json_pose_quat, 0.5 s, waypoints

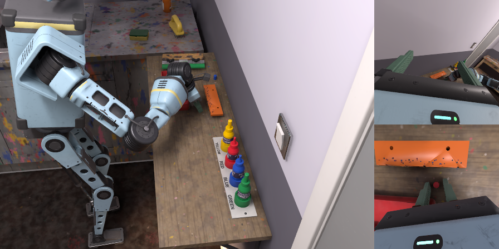R 504 -167 925, 38 5 -92, 13 -99 0, 31. L 472 211 1313, 68 -73 -11, -72 -68 13, 110. Base. Camera 178 -1293 1898, 18 72 -68, 97 -24 0
{"right": {"position": [0.504, -0.167, 0.925], "rotation": [0.011, -0.979, -0.064, -0.195], "gripper": 0.031}, "left": {"position": [0.472, 0.211, 1.313], "rotation": [0.308, 0.700, -0.252, 0.593], "gripper": 0.110}, "base": [0.000, 0.000, 0.000]}

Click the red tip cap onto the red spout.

{"right": {"position": [0.502, -0.167, 0.930], "rotation": [0.010, -0.978, -0.064, -0.198], "gripper": 0.000}}
